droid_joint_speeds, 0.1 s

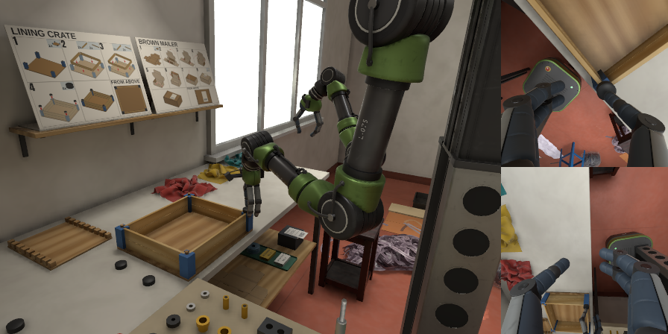R joints 50 4 135 30 -102 153, 376 -474 288, 8 -1 -100, -99 11 -8, 44, tips 0 -31 146, 12 30 146, -12 30 146. L joints -33 1 106 14 -70 159, 443 -45 107, 0 1 -100, 59 -80 -1, 58, tips 0 38 145, 12 -36 146, -12 -37 146. Torso joints 679. Base. Camera 76 832 553, 37 -88 -31, -92 -39 2

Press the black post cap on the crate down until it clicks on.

[0.00, 0.00, 0.00, 0.00, 0.00, 0.00, 0.65, 0.000, 0.000, 0.000, 0.000, 0.000, 0.000, 0.000, 0.000, 0.000, 0.02, -0.03, -0.08, 0.02, 0.11, -0.05, 0.54, 0.000, 0.000, 0.000, 0.000, 0.000, 0.000, 0.000, 0.000, 0.000, 0.000, 0.000, 0.000, 0.00]
